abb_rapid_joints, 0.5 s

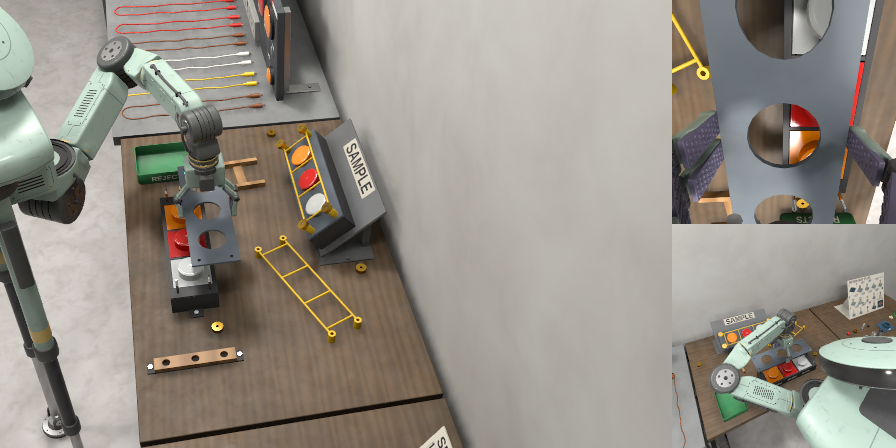R joints -42 112 66 127 -122 -95 19, 519 -161 132, 0 0 -100, -94 35 0, 103. Torso joints 614. Base. Camera -49 -1414 1423, 43 58 -70, 83 -55 6
MoveAbsJ [-41.7,111.5,65.9,126.5,-121.5,-95.2,19.4], vmax, fine, tool0;
g_MoveTo 103.5;
Set_torso [614.4];
Set_base [0.0,0.0,0.0];

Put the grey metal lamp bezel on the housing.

MoveAbsJ [-39.8,111.0,68.7,129.1,-119.7,-92.2,16.8], vmax, fine, tool0;
g_MoveTo 94.0;
Set_base [0.1,0.2,0.0];
